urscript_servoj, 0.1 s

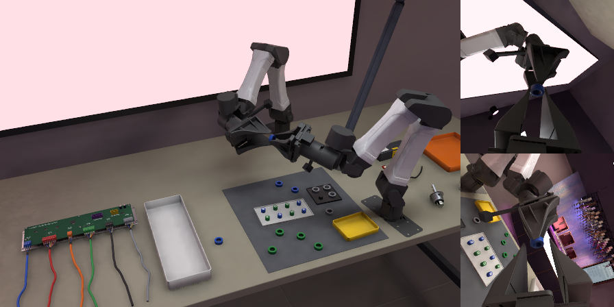R joints 27 13 123 -41 23 102, 334 32 1079, -7 100 -3, 29 5 96, 44. L joints 25 -17 159 -69 57 31, 328 52 1076, 50 -83 25, 85 40 -35, 24. Camera 982 1032 1766, -39 -76 -53, -88 47 -3
servoj([0.4662, 0.2281, 2.1439, -0.7163, 0.3959, 1.7866]) # right
rq_move(105) # right
servoj([0.4377, -0.2967, 2.7758, -1.2101, 1.0015, 0.5369]) # left
rq_move(174) # left

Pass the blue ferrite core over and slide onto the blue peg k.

servoj([0.4665, 0.2310, 2.1439, -0.7221, 0.3959, 1.7915]) # right
rq_move(133) # right
rq_move(184) # left
